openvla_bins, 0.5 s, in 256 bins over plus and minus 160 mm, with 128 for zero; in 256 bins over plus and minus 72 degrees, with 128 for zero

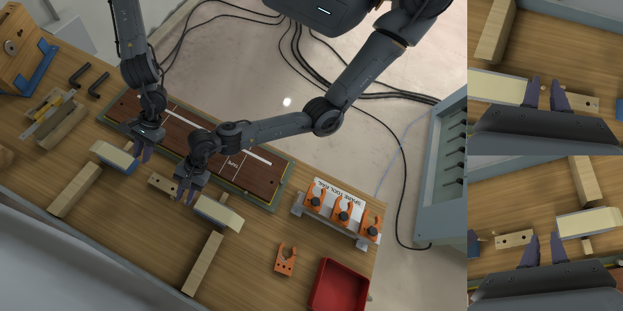R -299 2 765, -37 78 51, -86 -49 11, 24. L -156 136 745, -33 80 50, -90 -43 8, 24. Base. Camera 812, 11 -41 -90

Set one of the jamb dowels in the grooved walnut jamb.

128 128 128 128 128 128 65 127 133 139 128 128 128 65 128 128 128
